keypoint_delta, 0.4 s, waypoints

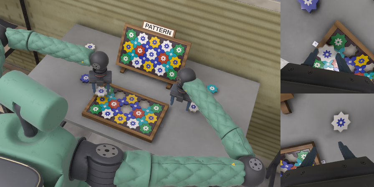R 257 1320 1056, -1 100 0, 92 1 -39, 71. L -142 1312 1135, 0 100 0, 100 0 3, 59. Base. Camera 1384, 3 76 65, 100 -4 0

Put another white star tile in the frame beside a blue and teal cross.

R567514526497500485508499518 L579512508493499499512500505 B500500500
